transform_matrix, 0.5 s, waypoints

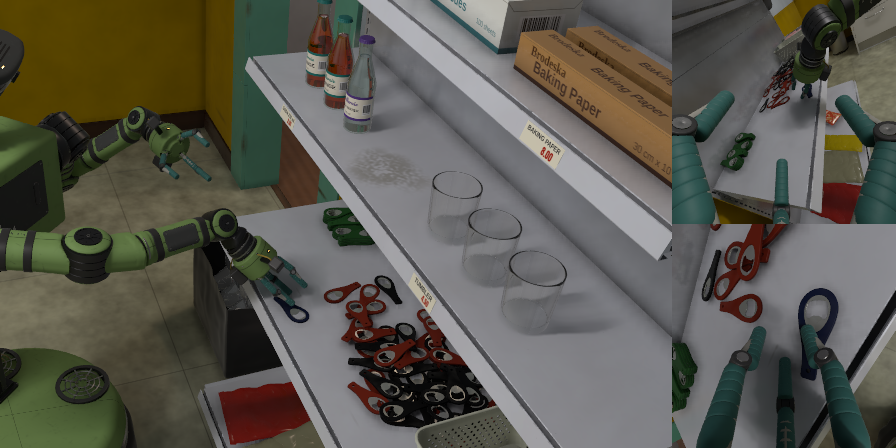R 640 219 731, 68 25 -69, 17 -97 -18, 42. L 334 351 882, 90 -42 -7, -43 -90 -11, 102. Camera 1148 -1091 1896, -25 78 -57, 93 37 9
right matrix: 0.719 0.166 0.675 0.640 -0.009 -0.969 0.248 0.219 0.695 -0.185 -0.695 0.731; gripper: 0.042
left matrix: 0.018 -0.430 0.903 0.334 -0.126 -0.897 -0.424 0.351 0.992 -0.106 -0.070 0.882; gripper: 0.102

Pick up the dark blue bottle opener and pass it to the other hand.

right matrix: 0.719 0.166 0.675 0.640 -0.010 -0.969 0.249 0.219 0.695 -0.185 -0.695 0.724
